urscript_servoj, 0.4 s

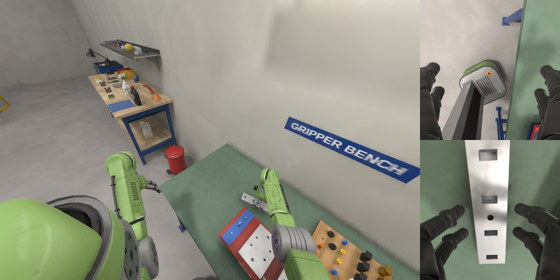R joints -9 28 19 35 150 99 -10, 600 -115 51, 0 0 -100, -98 19 0, 64, tips 18 -40 146, 18 40 146, -18 40 146, -18 -40 146. L joints 45 -36 86 65 115 154 -140, 325 443 245, 0 0 -100, 87 -50 0, 126, tips 18 74 147, 18 -74 147, -18 -74 147, -18 74 147. Torso joints 830. Base. Camera 114 29 887, 72 25 -64, 33 -94 0
servoj([-0.1567, 0.4933, 0.3289, 0.6152, 2.6115, 1.7275, -0.1826]) # right
rq_move(125) # right
set_thumb([0.018, -0.040, 0.146]) # right
set_index([0.018, 0.040, 0.146]) # right
set_middle([-0.018, 0.040, 0.146]) # right
set_ring([-0.018, -0.040, 0.146]) # right
servoj([0.7894, -0.6303, 1.5016, 1.1401, 2.0081, 2.6825, -2.4435]) # left
rq_move(0) # left
set_thumb([0.018, 0.074, 0.147]) # left
set_index([0.018, -0.074, 0.147]) # left
set_middle([-0.018, -0.074, 0.147]) # left
set_ring([-0.018, 0.074, 0.147]) # left
set_torso([0.830])
set_base([0.000, 0.000, 0.0000])

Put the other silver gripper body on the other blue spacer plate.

servoj([-0.1573, 0.5546, 0.2284, 0.5645, 2.6691, 1.5969, -0.1394]) # right
rq_move(123) # right
set_middle([-0.018, 0.041, 0.146]) # right
set_base([0.000, 0.000, 0.0001])
